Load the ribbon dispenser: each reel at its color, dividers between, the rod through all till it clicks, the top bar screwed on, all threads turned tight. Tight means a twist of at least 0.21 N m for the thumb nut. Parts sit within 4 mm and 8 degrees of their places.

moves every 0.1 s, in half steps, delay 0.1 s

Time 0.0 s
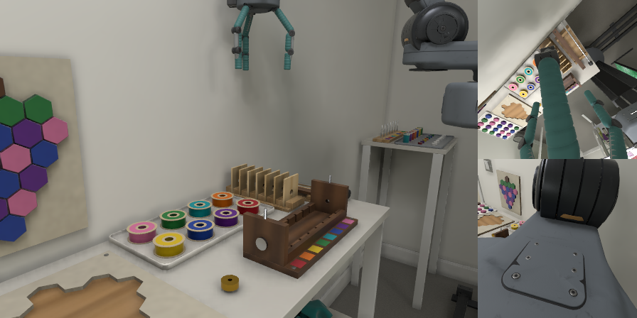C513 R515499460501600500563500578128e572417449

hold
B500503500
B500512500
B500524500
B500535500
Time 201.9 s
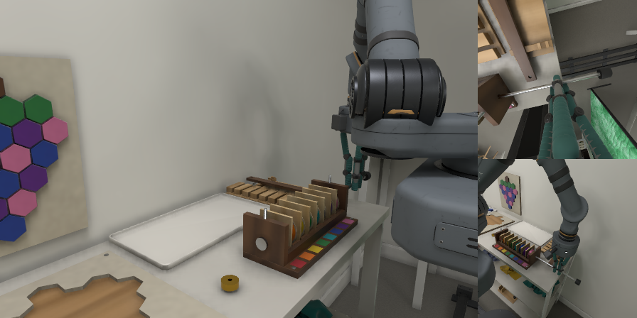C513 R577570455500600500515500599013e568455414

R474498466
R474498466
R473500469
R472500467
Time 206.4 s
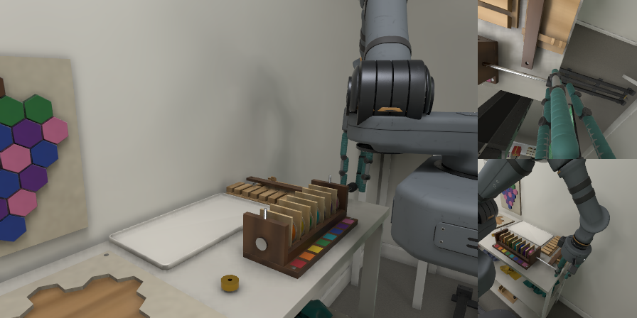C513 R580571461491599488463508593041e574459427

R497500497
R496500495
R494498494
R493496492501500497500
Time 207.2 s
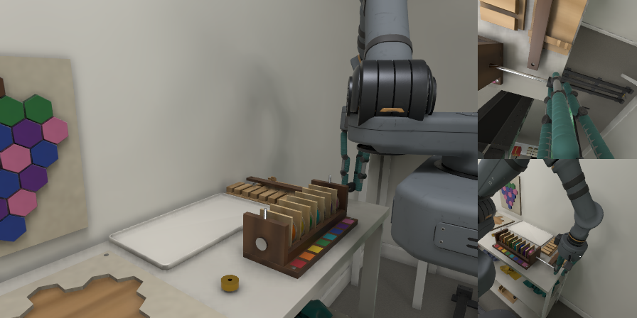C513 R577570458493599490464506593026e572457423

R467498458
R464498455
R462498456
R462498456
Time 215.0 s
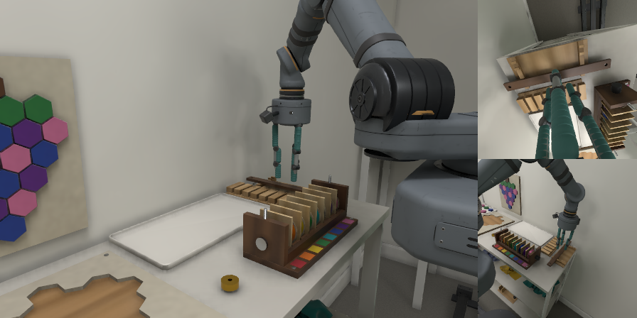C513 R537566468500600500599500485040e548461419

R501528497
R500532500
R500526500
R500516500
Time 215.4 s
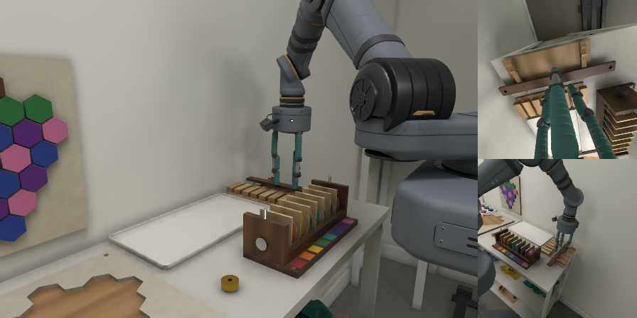C513 R538572468500600500599500485049e547464421

R500506500
hold
hold
R500500500500498500479
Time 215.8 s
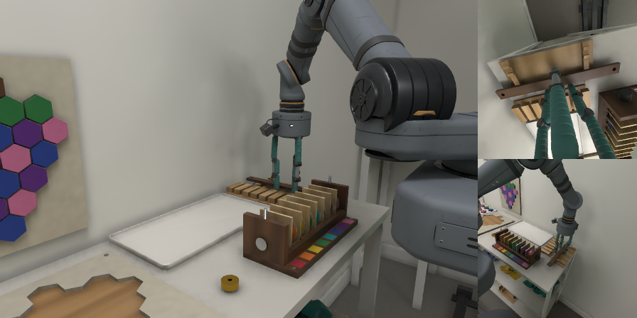C513 R538574468500600500599500485049e547465421

hold
hold
hold
hold
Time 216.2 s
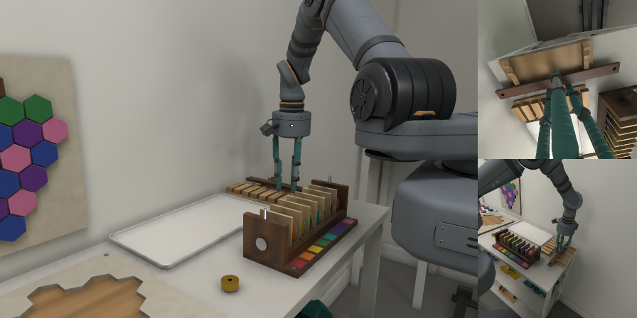C513 R538574468500600500599500486036e547465421

hold
hold
R500500500500500500490
hold
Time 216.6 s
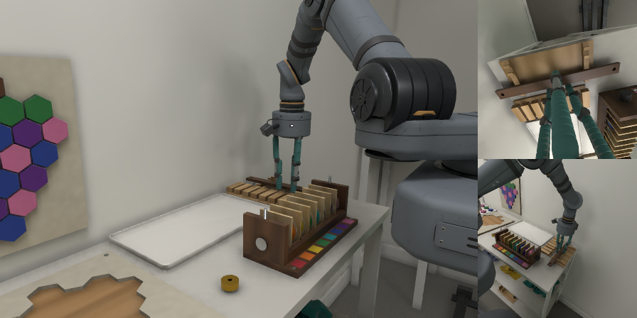C513 R538574468500600500599500486035e547465421

hold
R500498500
R500494500
R500482494500496500500
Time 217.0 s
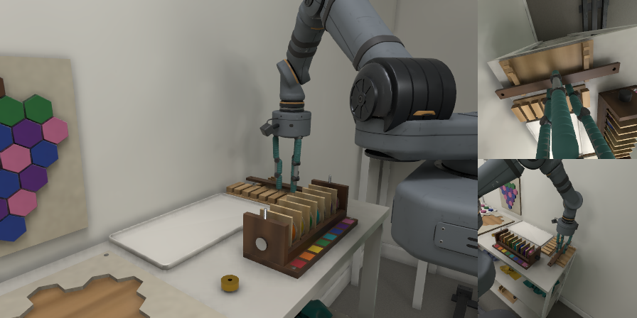C513 R538574468500600500599500486035e547465421

R499466485500490500500
R499450473500476500500
R498438456499462498500
R498432442497452499500
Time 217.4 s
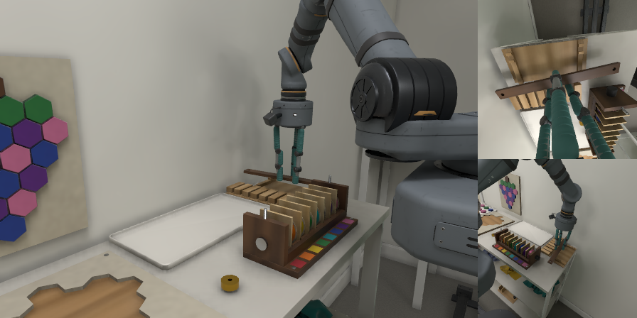C513 R538565463500600501600500499035e548460416

R500432435497446499500
R500440430497444499500
R498454425497444499500
R497470415497444499500
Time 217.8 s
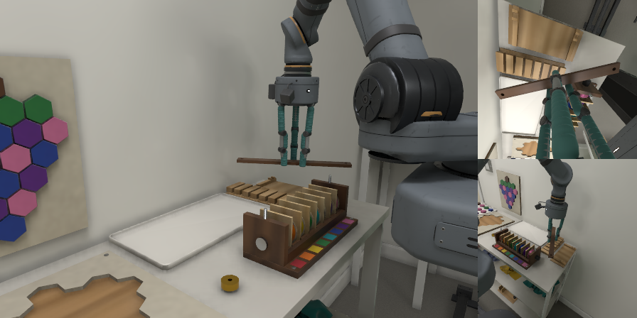C513 R537551448500600501592500539035e549449401

R497486408499442498500
R498496404499442498500
R498500404497444499500
R496500404497444499500
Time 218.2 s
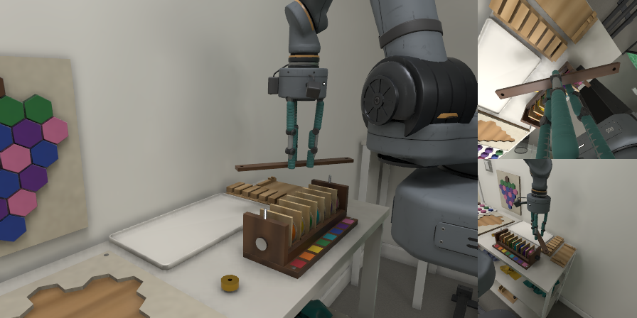C513 R537548431500600501570499571035e552443383

R496500404497444499500
R498504412497448499500
R499510427499454498500
R498512450499464498500
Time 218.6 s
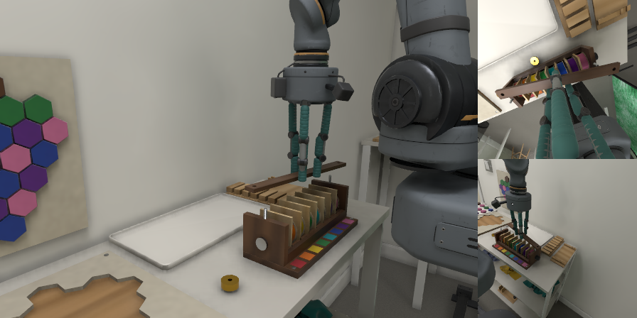C513 R536549408500600501530499595035e555440366

R498512475498476501500
R499510490498488501500
hold
hold
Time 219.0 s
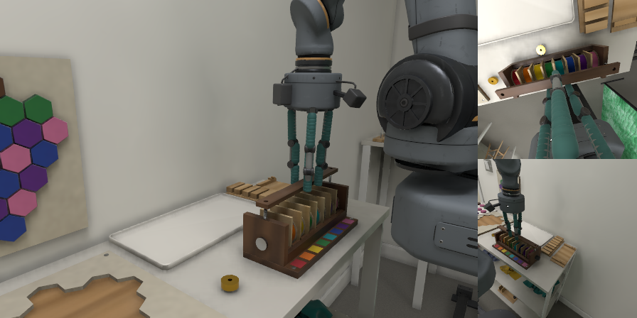C513 R536551403500600500515500599035e556439362

R500500500500500500500
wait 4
R501500502
R499502503
R499508503
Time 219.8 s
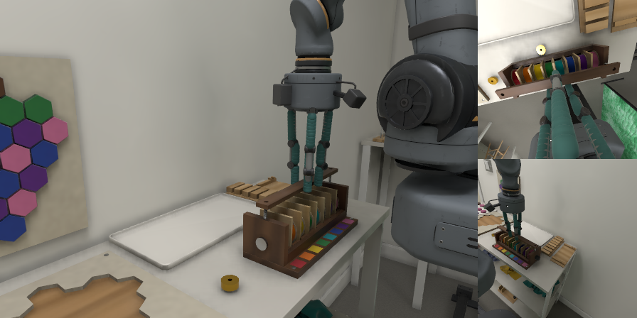C513 R536551403500600500515500599035e556439363

R501510502498500501500
R501510502
R501508502
R500504500
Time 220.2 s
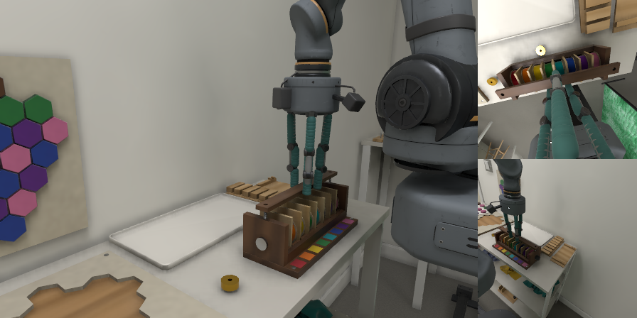C513 R536553403500600499515501599035e555440365

hold
hold
hold
R500508500
R500516500
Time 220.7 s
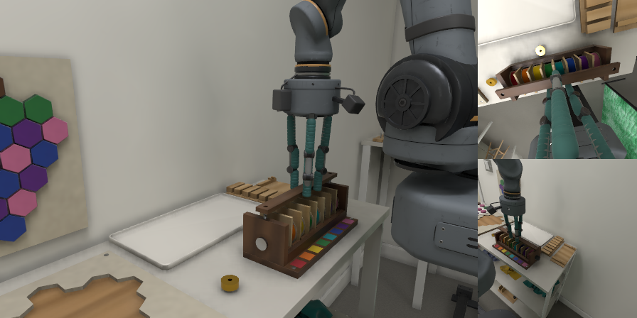C513 R536554403500600499515501599035e555440365

R500518500
R500514500
hold
hold
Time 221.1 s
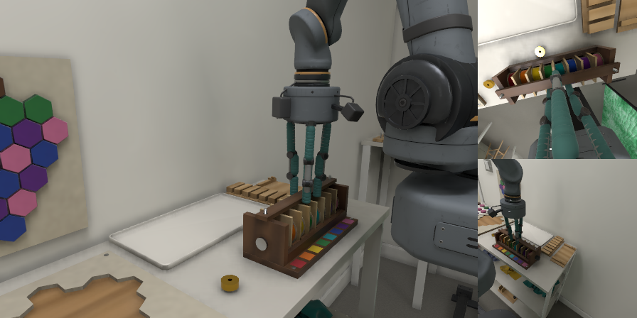C513 R536557403500600499515501599035e554440368

hold
R500502500500500500510
R500502500500500500509
hold
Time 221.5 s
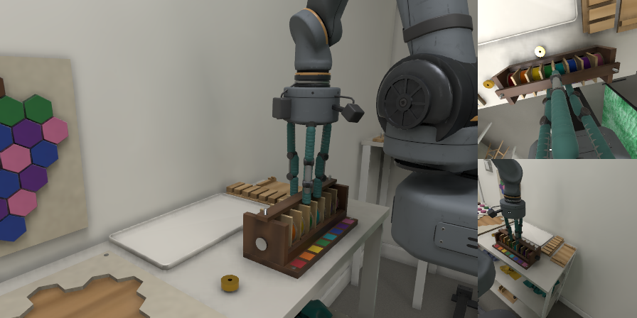C513 R536557403500600499515501599037e554440368

hold
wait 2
R500500500
R500498500
R500486500
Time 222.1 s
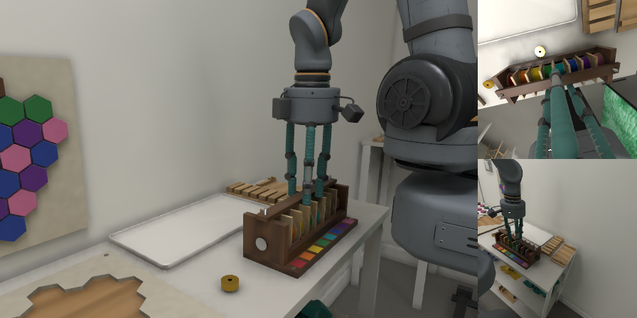C513 R536557403500600499515501599044e554440368

R500468500
R493452492
R480444477
R462454456
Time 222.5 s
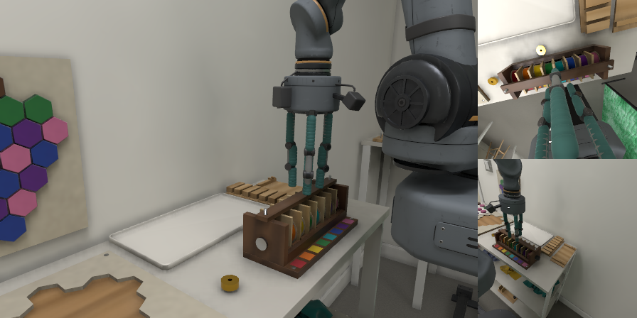C513 R536551403500600499515501599044e556439363

R442474433
R426488417500500500500
R421496408
R421502408
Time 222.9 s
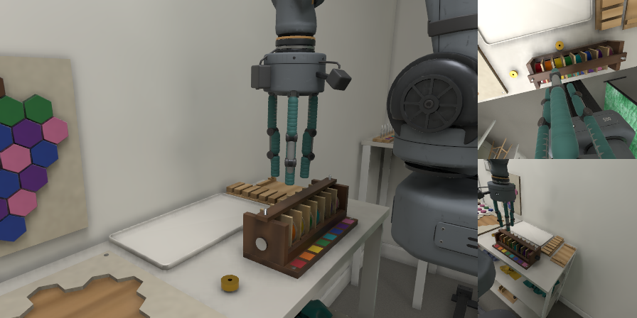C513 R524544389500600500515500599044e558439354

R422508410e473512475
R431526420
R446552433
R457576453
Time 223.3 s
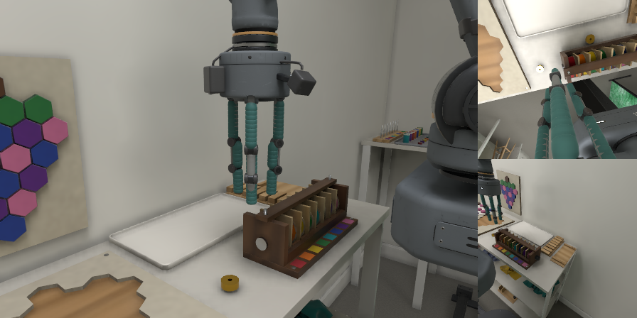C513 R508546370501600501515499599044e552441349

R469594470
R483588480
R491564486
R496536493
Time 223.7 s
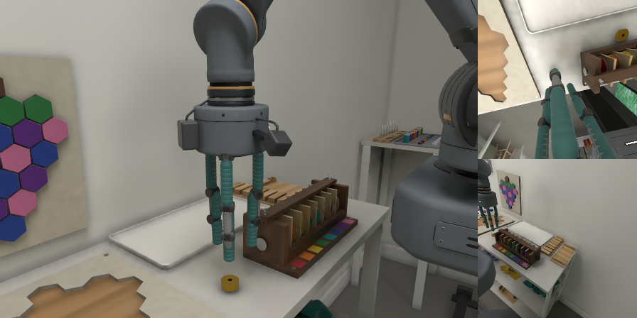C513 R501564363501600500515500599044e539448350

R499514498
hold
R500500500
hold
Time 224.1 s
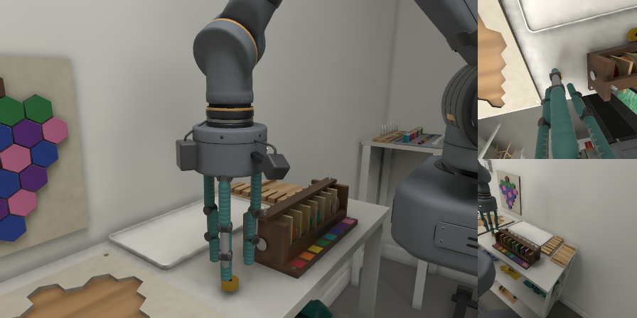C513 R501569362500600500515500599044e536449350

hold
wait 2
R501512502500500500494
R501524502
R501532502
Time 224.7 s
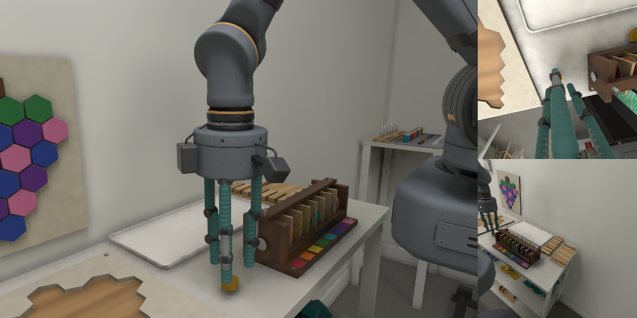C513 R501570362500600500515500599042e536450350

R500532500
R500526500
R500518500
hold
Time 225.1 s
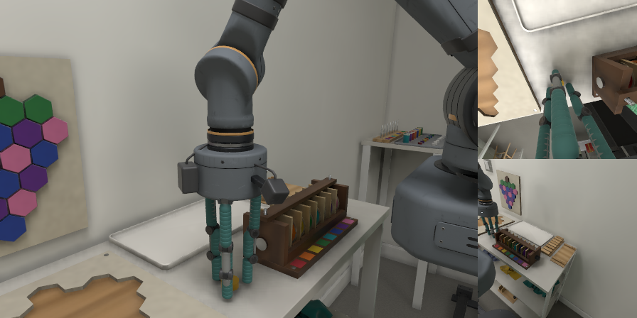C513 R501576362500600500515500599038e531453352

hold
hold
R500500500500500500479
hold
hold
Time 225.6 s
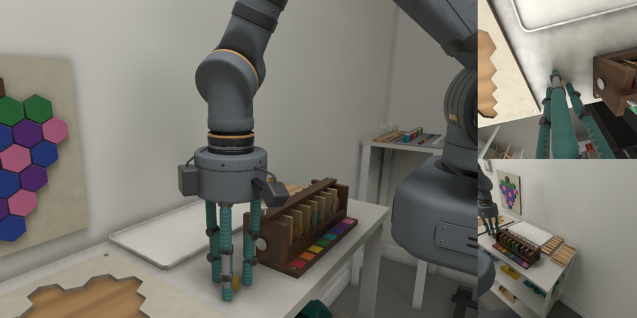C513 R501577362500600500515500599038e531454352

hold
hold
hold
hold
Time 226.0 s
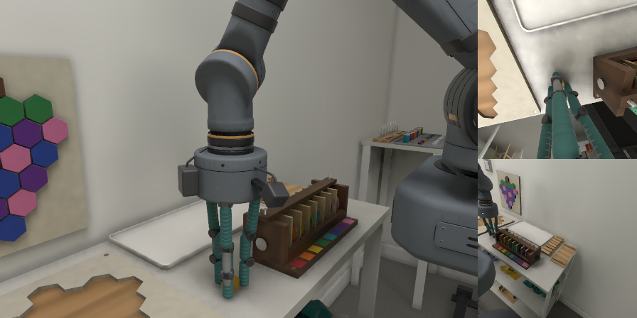C513 R501577362500600500515500599027e531454352

hold
hold
hold
R500498500
R500494500
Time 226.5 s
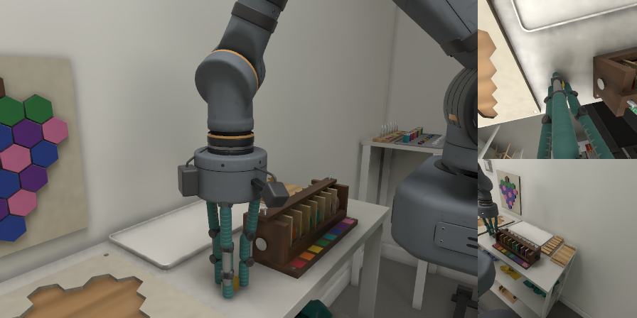C513 R501577362500600500515500599026e531454352

R501482502500490500500
R504466505500474500500
R509452510500450500500
R516444516502424499500
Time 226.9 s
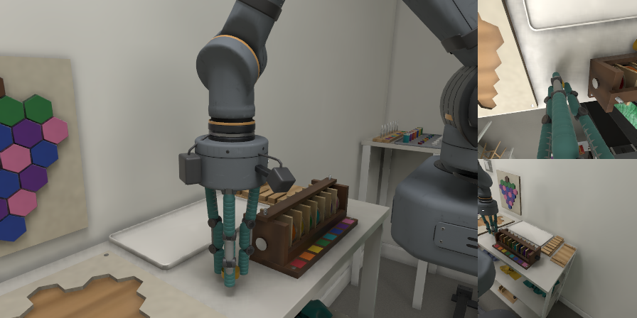C513 R501572363500600500501500600026e533451352

R515438520502408499500
R518436522501400497500
R518438522501396497500
R520442523499394498500e542482499
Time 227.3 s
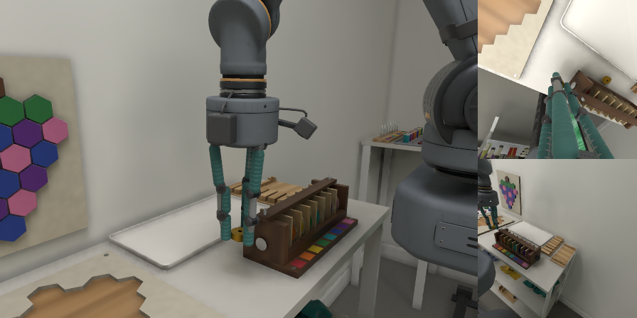C513 R505558367499600501435499576026e543444351

R524450528499394498500
R528464535501394497500
R530484541501398497500
R530500539501404497500
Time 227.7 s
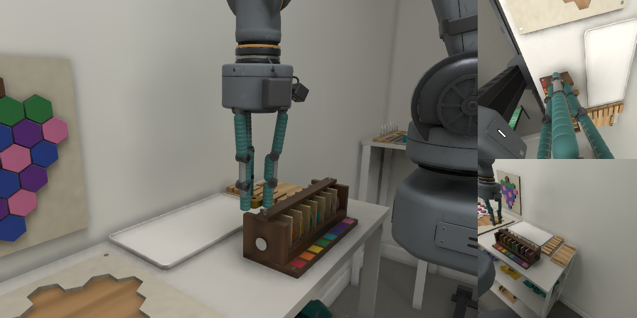C513 R510548374499600500400499506026e552440352

R524510528502424499500
R513514515502448499500
R504510507500470500500
R501504502500488500500
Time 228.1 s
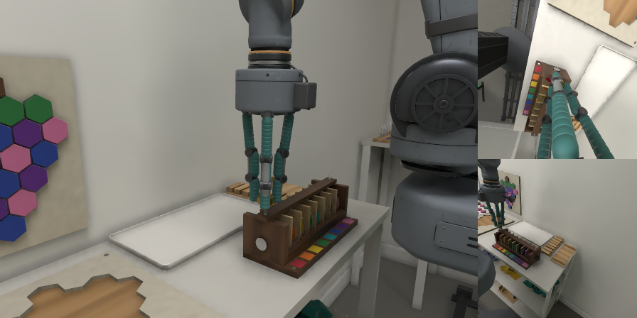C513 R515551379500600500410500457026e553439355

hold
hold
R500500500
hold
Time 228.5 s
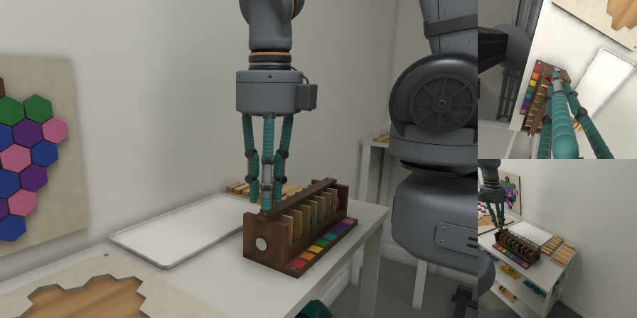C513 R515551379500600500411500454026e553439356

hold
hold
R500502500
R499504503
R499508503
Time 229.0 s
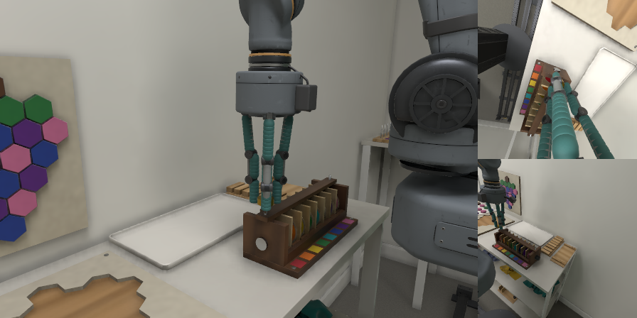C513 R515551379500600500411500454026e553439356

R501510502
R501510502
R500508500
R500504500
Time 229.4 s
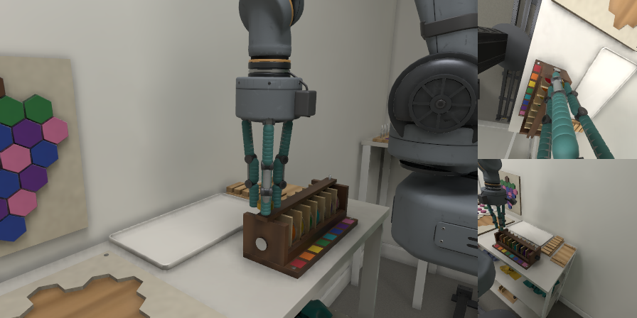C513 R515553380500600500411500454026e552439357

hold
hold
R498500501500522500500
R498500501500550500500
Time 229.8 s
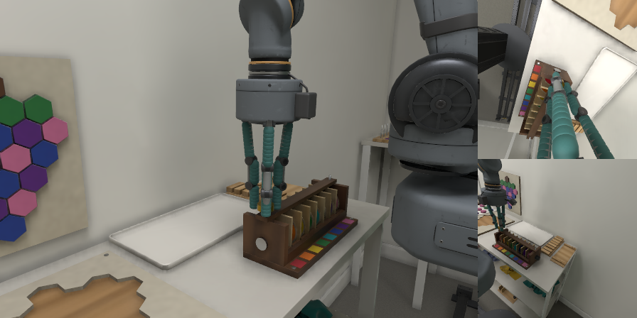C513 R515554379500600500410500456026e551439357

R498502501500578500500
R498502501500602500500
R498502501500610500500
R498502501498612501500
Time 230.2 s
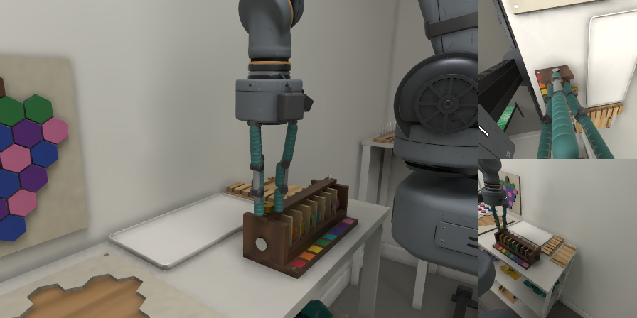C513 R515554379500600500402500519026e551440356

R498502501500612500500
R498502501500614500500e501506489
R498502501499614503500
R500502500501612502500
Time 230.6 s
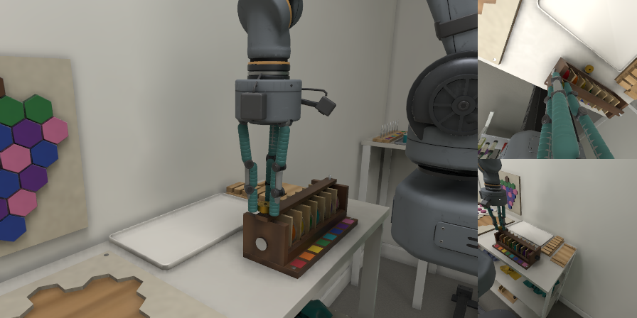C513 R515554379500600500450500586026e551440355

R499502503500612500500
R499502503499612503500
R499502503501612502500
R499502503500612500500
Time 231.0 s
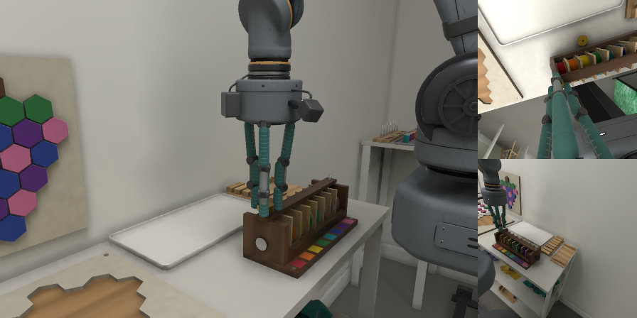C513 R515554379500600500522500598026e551441355

R499502503499612503500
R501502502501612502500
R501502502500612500500
R501502502498612501500
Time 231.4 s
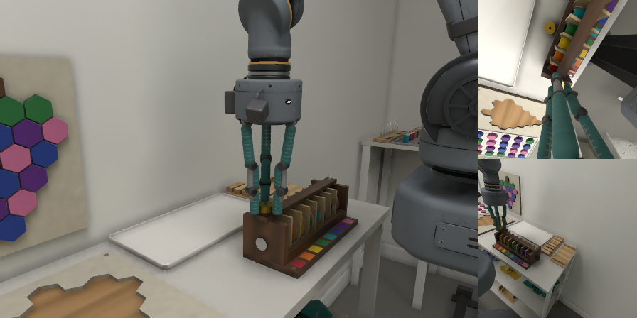C513 R515554379500600500593500538026e551441354

R501502502500612500500
R501502502500612500500
R501502502501612502500
R501502502500612500500
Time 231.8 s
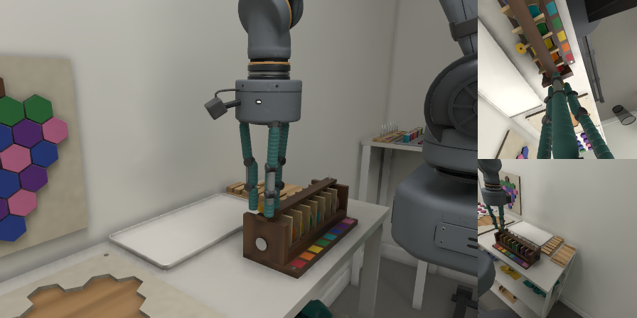C513 R515554379500600500594500465026e551442354

R501502502498612501500e503508497
R501502502500612500500
R501502502501612502500
R501502502501612502500
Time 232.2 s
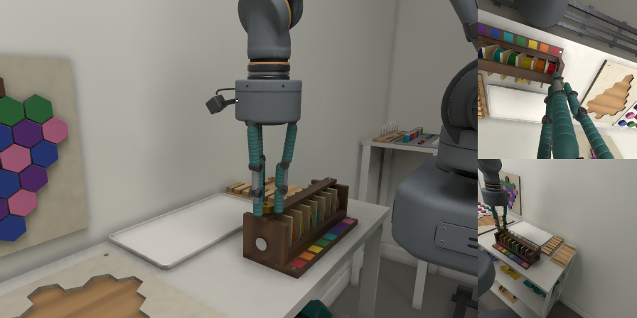C513 R515554379500600500535500406026e551443354

R501502502500612500500
R501502502500604500500
R501502502500564500500
R501502502500522500500
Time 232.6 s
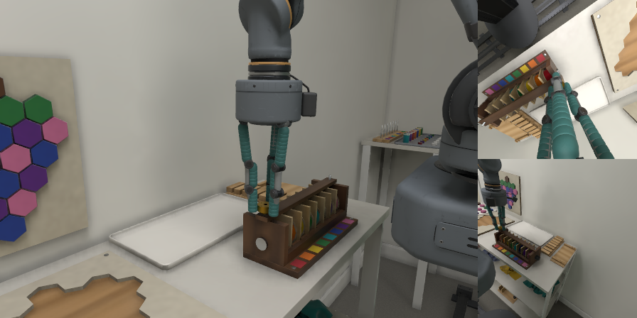C513 R515554379500600500449500414026e552443353

hold
hold
R500500500500500500500
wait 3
R500500500500500500510
R500500500500500500506
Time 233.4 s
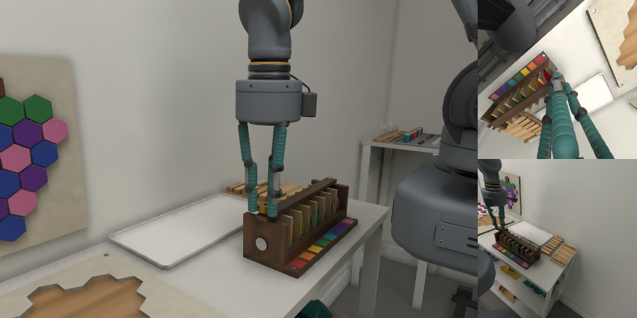C513 R515554379500600500445500416026e552443353

hold
hold
hold
hold
R500500500500498500500
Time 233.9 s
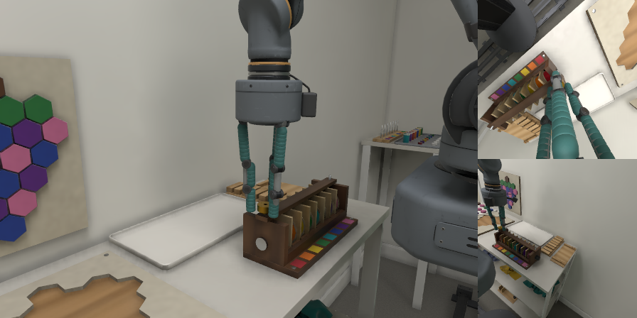C513 R515554379500600500445500416032e552443353

R500502500500480500500
R500502500500456500500
R500502500500426500500
R500500500500400500500
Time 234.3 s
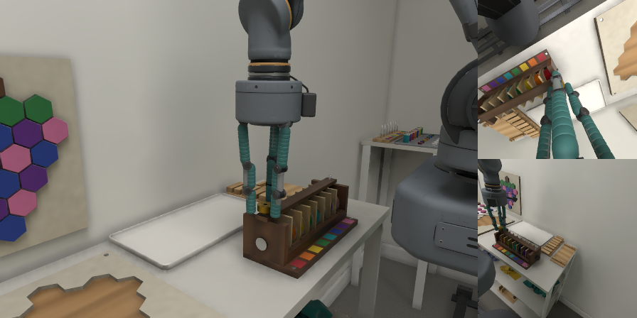C513 R515554379500600500467500406032e552443353

R500500500500388500500
R500500500500386500500
R500500500500386500500
R500500500500386500500
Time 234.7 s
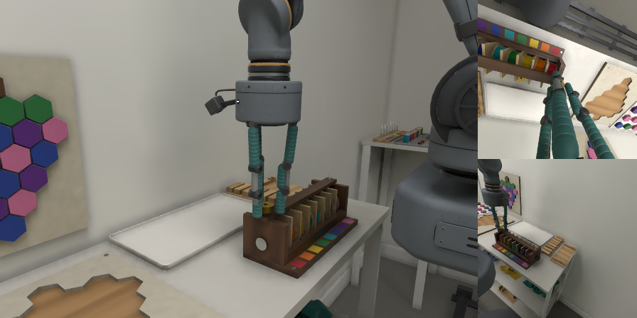C513 R515554379500600500548500413032e551442354

R501500502502384499500
R500500500502384499500
R500500500500386500500
R500500500500386500500e500502500
